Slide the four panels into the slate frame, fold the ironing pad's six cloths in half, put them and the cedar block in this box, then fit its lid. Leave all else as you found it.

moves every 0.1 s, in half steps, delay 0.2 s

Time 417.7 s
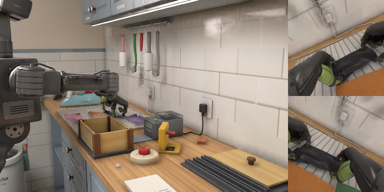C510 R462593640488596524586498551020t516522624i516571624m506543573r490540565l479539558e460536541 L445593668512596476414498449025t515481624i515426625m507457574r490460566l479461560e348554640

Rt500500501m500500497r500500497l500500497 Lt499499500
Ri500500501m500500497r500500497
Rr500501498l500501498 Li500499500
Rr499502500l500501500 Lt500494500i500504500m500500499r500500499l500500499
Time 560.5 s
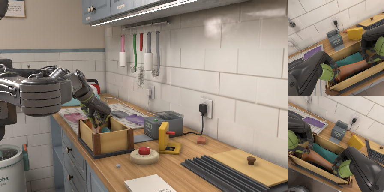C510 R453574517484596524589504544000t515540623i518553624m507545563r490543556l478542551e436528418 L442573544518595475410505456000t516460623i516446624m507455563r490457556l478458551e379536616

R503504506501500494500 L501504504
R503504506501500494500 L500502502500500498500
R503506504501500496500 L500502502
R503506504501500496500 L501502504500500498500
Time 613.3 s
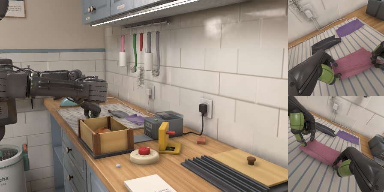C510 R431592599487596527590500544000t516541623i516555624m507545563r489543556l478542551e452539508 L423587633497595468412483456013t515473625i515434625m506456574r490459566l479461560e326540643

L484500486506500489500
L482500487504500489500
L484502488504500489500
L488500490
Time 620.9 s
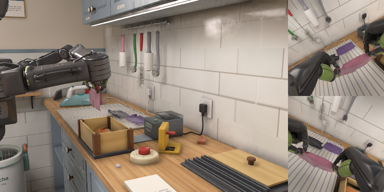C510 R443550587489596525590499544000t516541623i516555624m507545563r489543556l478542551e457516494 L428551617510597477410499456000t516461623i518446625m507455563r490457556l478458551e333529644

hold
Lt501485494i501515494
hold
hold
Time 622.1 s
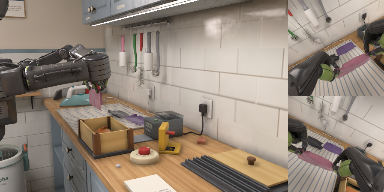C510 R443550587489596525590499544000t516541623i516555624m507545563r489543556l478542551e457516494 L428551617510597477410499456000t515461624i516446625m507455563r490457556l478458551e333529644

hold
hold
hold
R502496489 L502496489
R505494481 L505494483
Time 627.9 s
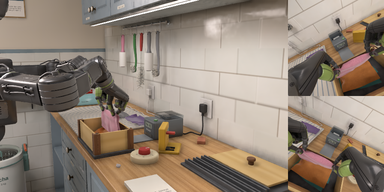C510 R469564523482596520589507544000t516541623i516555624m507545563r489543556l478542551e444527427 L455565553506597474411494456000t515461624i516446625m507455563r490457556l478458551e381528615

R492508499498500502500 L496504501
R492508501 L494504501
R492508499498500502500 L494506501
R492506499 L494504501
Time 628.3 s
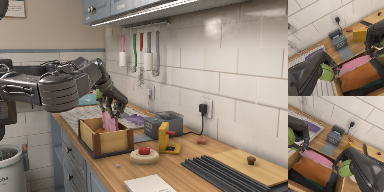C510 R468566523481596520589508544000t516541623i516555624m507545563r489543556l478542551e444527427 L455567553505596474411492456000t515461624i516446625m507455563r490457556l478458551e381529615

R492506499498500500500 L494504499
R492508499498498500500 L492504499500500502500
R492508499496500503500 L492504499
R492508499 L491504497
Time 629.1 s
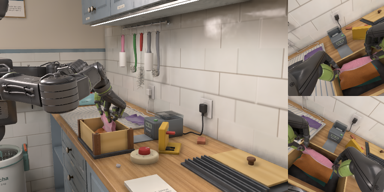C510 R466571522479596517589512544000t516541623i516555624m507545563r489543556l478542551e444528427 L453570553503596473411491456000t515461624i516446625m507455563r490457556l478458551e380531615

R492506501498500502500 L492504499
R492508501496500503500 L492506499
R492508499 L492506499498500500500
R492508499498500500500 L492504499
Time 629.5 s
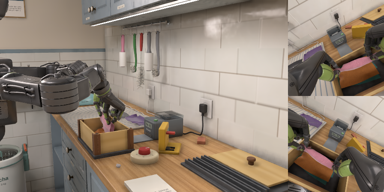C510 R464573522477596515589515544000t516541623i516555624m507545563r489543556l478542551e444528428 L452571553503596473411490456000t515461624i516446625m507455563r490457556l478458551e380531615

R492508499498500500500 L492502499
R492508499498498502500 L492504499500500502500
R492506499498498502500 L492504499
R492506499498500502500 L493504497
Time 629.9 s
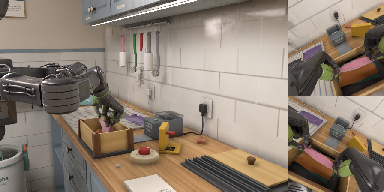C510 R463575522475596514588517544000t516541623i516555624m507545563r489543556l478542551e445529428 L451573552501596472411489456000t515461624i516446625m507455563r490457556l478458551e380532616

R492508499 L492504499
R492508499498500500500 L492504499498500500500
R492506499496500503500 L492504499
R490506500 L491502497
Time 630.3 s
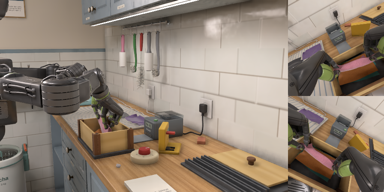C510 R462577522474596512588518544000t516541623i516555624m507545563r489543556l478542551e445529428 L450574552501596472411488456000t515461624i516446625m507455563r490457556l478458551e379533616

R492508499498500502500 L492502499500500502500
R492508499498500502500 L492504499
R492506499496500503500 L491504497
R492506499 L491502497
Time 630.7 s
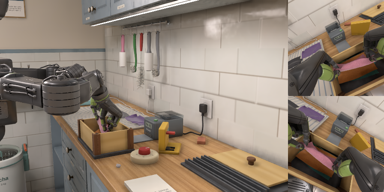C510 R461579521472595511588521544000t516541623i516555624m507545563r489543556l478542551e445530428 L449575552500596472411487456000t515461624i516446625m507455563r490457556l478458551e379534616

R492506499498500502500 L492502499
R489508498498500502500 L492502499
R489508498496500503500 L491502497
R491506497 L491502497498500500500
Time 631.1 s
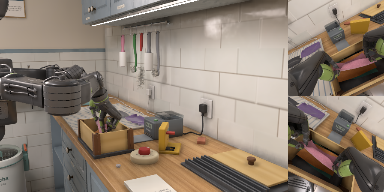C510 R459581521470595509587523543000t516541623i516555624m507545563r489543556l478542551e445530429 L447576551500596472411487456000t515461624i516446625m507455563r490457556l478458551e379535616

R492506499498500502500 L491502497
R492508499496498503500 L492502499
R491508497496498503500 L492502499500500502500
R491506497498500502500 L491502497
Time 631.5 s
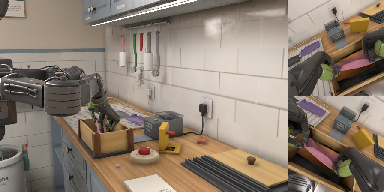C510 R458583520468595507586526543000t516541623i516555624m507545563r489543556l478542551e446531429 L446577550500596471411487456000t515461624i516446625m507455563r490457556l478458551e379536617

R489506498498500502500 L491502497
R492508499496500503500 L491502497
R492508499 L492502499
R492506499498500502500 L492502499
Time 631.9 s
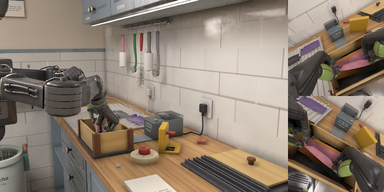C510 R456585520466594505586528543000t516541623i516555624m507545563r489543556l478542551e446531430 L445578550499596471411486456000t515461624i516446625m507455563r490457556l478458551e379536616

R492504499498500502500 L494502499
R494502499 L494500499
R496500499
hold
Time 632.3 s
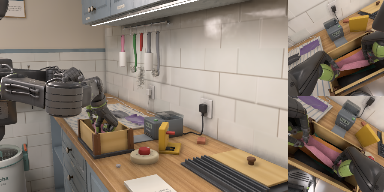C510 R455587520465594504585530542000t516541623i516555624m507545563r489543556l478542551e446532430 L444579549499596471411486456000t515461624i516446625m507455563r490457556l478458551e379536616

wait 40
L496498501
R496500499498500500500 L494498499
R494500499 L489498498498500500500
R492500499498500502500 L487498496
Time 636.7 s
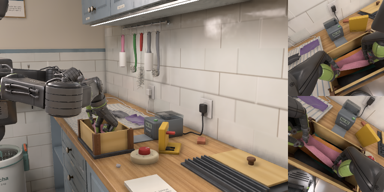C510 R455587519465594504585530542000t516541623i516555624m507545563r489543556l478542551e446532430 L444579549499596471411486456000t515461624i516446625m507455563r490457556l478458551e379537616

R491500497 L487498496
R493500497 L489498496
R494500499 L489498496
R494500499 L489498496
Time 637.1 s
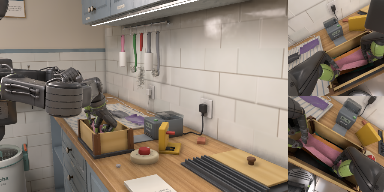C510 R454587519464593503585532542000t516541623i516555624m507545563r489543556l478542551e446532430 L442579548499596471411485456000t515461624i516446625m507455563r490457556l478458551e378537617

R494500499
hold
hold
hold
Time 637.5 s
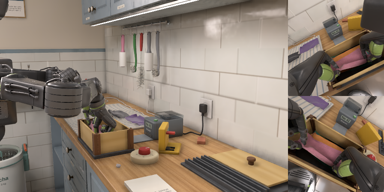C510 R453588519464593503585532542000t516541623i516555624m507545563r489543556l478542551e446532430 L441579548499596471411485456000t515461624i516446625m507455563r490457556l478458551e378537617

Rr500501500
Rt501509497i502491497m500500501r500500501l501499501 Lt502488495i502511495m500500501r500501501l501501501
Rt500499499i500500499m500501504r500499504l501498503 Lt501498499i500501499m500499504r500502503l500501501
Rt500489501i499508501m500499509r500498508l501499505 Lt500508500i499491500m500501509r500504506l501503505
Rt499487501i498510501m499498509r500499505l501498506 Lt500511501i498489501m499502509r500501505l500502505
Lt500511501i499489501m500502505r500500504
Rm500500502r500500502l500499503 Lt500505501i499495501m500500502r500500502l500500502
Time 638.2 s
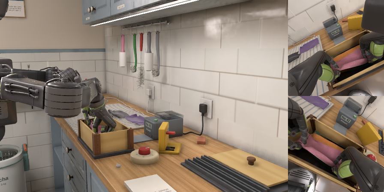C510 R453588519464593503585532542005t515533624i516562625m506544571r490541563l479540556e446532430 L441579548499596471411485456005t515467624i516439625m506456571r490460561l479461555e378537617

Rm500500501 Li500499500m500500501r500500502l501500502
Rm500500501r500500502 Lr500500502
Lr500500502l500500502
Rr500499501 Lr500500502
Rr500499501 Ll500500501
hold
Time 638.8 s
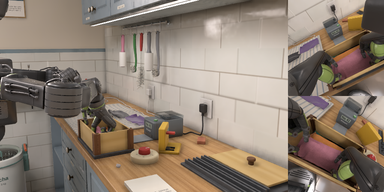C510 R453588519464593503585532542012t515528624i515565625m506544574r490540565l478539559e446532430 L441579548499596471411485456012t515472625i515435625m506457574r490460566l478461559e378537617

hold
R498494500 L496494501
R498486502 L496488501
R498476502502500498500 L498482502
R498468502505500495500 L498476502
R500460502507502493500 L499470504502500498500
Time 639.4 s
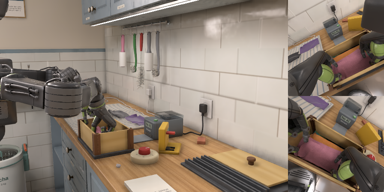C510 R454586519464593503585531542012t515528624i515565625m506544574r490540566l479539559e446531430 L441578548499596471411485456012t515472625i515435625m506457574r490460566l478461559e378536617

R503454506507502493500 L501466506501500496500
R507454509509500491500 L506466509501500496500e500476502
R510456513510500488500 L508470513503500493500
R512458512512500486500 L510472515503500491500
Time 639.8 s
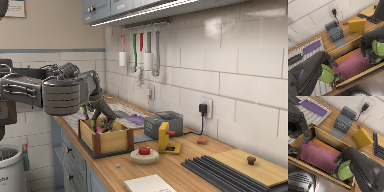C510 R455578520469595508587525543012t515528624i515565625m506544574r490540566l479539559e445529428 L441572549501596471411487456012t515472625i515435625m506457574r490460566l478461559e378532617

R510460513512500486500 L508474515503500491500
R510462511510502488500 L508476513503500493500
R508466511509502491500 L506478511501500496500
R505474507507500493500 L506482509501500496500
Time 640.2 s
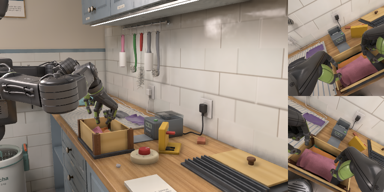C510 R459568523479596517589511544012t515528624i515565625m506544574r490540566l479539559e444528427 L444566552506596474411494456012t515472625i515435625m506457574r490460566l478461559e377529619

R503482506505500495500 L503488506
R501488504503500495500 L500492502
R498494502502500498500 L498496500500500498500
L496498501
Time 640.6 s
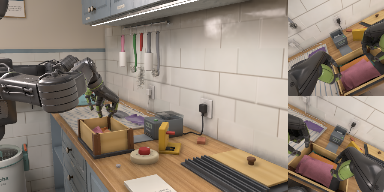C510 R460564524483596521590506544012t515528624i515565625m506544574r490540566l479539559e444527427 L446563553508596474410495456012t515472625i515435625m506457574r490460566l478461559e377528619

hold
hold
B505499499
B516498495
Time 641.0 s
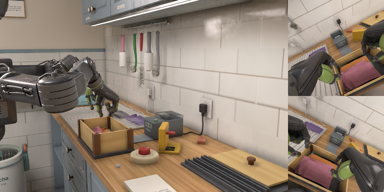C510 R460564524484596522590505544012t515528624i515565625m506544574r490540566l479539559e444527427 L446563553509596474410496456012t515472625i515435625m506457574r490460566l478461559e377528619

B526497492
B528497492
B520498495
hold
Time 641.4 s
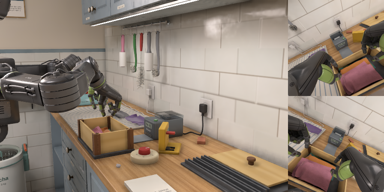C510 R468564526484596522590505542012t515528624i515565625m506544574r490540566l479539559e450527429 L455563556508596474410496457012t515472625i515435625m506457574r490460566l478461559e387528623

L483490495
hold
hold
hold
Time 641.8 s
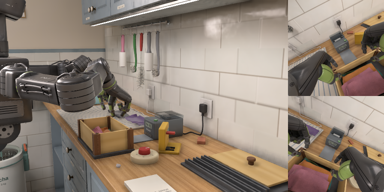C510 R470564527484596522590505542012t515528624i515565625m506544574r490540566l479539559e451527429 L456563556508596474409496458012t515472625i515435625m506457574r490460566l478461559e389528624

hold
hold
hold
hold
